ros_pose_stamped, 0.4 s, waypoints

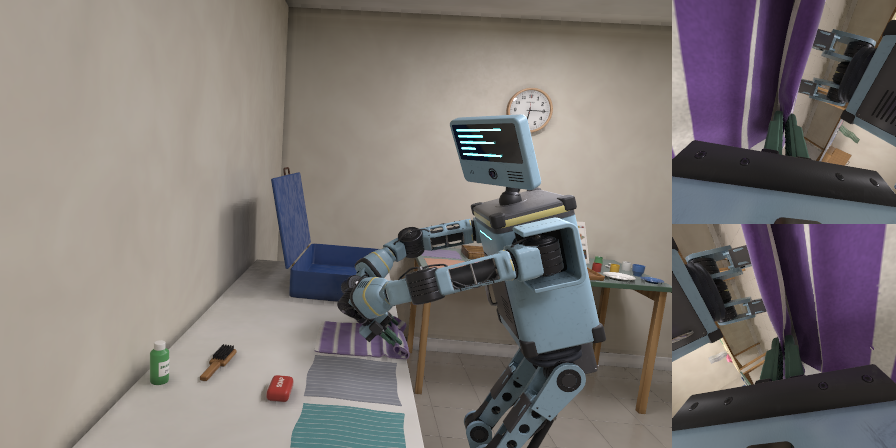R 417 -96 34, -78 0 -63, 63 1 -78, 5. L 412 82 35, -78 -2 -62, -62 -1 78, 6. Base. Camera 516 1604 662, 8 -98 -16, -99 -9 6
right_pose: {position: {x: 0.4173, y: -0.0958, z: 0.0340}, orientation: {x: -0.636, y: -0.640, z: 0.304, w: 0.305}}
right_gripper: {position: 0.0052}
left_pose: {position: {x: 0.4119, y: 0.0823, z: 0.0347}, orientation: {x: 0.643, y: -0.629, z: -0.303, w: 0.313}}
left_gripper: {position: 0.0058}
base: {forward: 0.0000, left: 0.0000, turn_left: 0.000}

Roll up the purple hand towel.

right_pose: {position: {x: 0.4129, y: -0.0960, z: 0.0342}, orientation: {x: -0.634, y: -0.638, z: 0.308, w: 0.309}}
right_gripper: {position: 0.0000}
left_pose: {position: {x: 0.4070, y: 0.0836, z: 0.0343}, orientation: {x: 0.638, y: -0.629, z: -0.310, w: 0.318}}
left_gripper: {position: 0.0004}
base: {forward: 0.0001, left: 0.0001, turn_left: 0.000}
